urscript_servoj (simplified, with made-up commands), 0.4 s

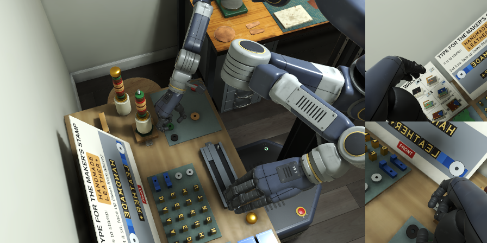R joints 58 61 -114 99 38 -37 53, 460 -101 904, -8 27 -96, 96 27 -1, 22, tips 16 21 106, 17 73 108, 7 43 74, -10 40 66, -21 39 59. L joints -23 105 67 120 -61 -115 -94, 420 320 1261, 25 -4 -97, -95 16 -26, 96, tips 15 12 123, 21 -106 124, 4 -106 125, -13 -107 122, -28 -104 102. Torso joints 691. Base. Camera 669 549 2022, -19 -50 -85, -94 35 0
right: servoj([1.0043, 1.0612, -1.9970, 1.7320, 0.6621, -0.6410, 0.9334])
right: rq_move(197)
right: set_thumb([0.016, 0.021, 0.106])
right: set_index([0.017, 0.073, 0.108])
right: set_middle([0.007, 0.043, 0.074])
right: set_ring([-0.010, 0.040, 0.066])
right: set_little([-0.021, 0.039, 0.059])
left: servoj([-0.4027, 1.8249, 1.1644, 2.0970, -1.0709, -2.0055, -1.6469])
left: rq_move(0)
left: set_thumb([0.015, 0.012, 0.123])
left: set_index([0.021, -0.106, 0.124])
left: set_middle([0.004, -0.106, 0.125])
left: set_ring([-0.013, -0.107, 0.122])
left: set_little([-0.028, -0.104, 0.102])
set_torso([0.691])
set_base([0.000, 0.000, 0.0000])

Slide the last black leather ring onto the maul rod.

right: servoj([1.0127, 0.9210, -2.0610, 1.5854, 0.5158, -0.5439, 0.9505])
right: set_thumb([0.017, 0.021, 0.106])
right: set_middle([0.007, 0.044, 0.073])
left: servoj([-0.4027, 1.8242, 1.1655, 2.0976, -1.0701, -2.0050, -1.6476])
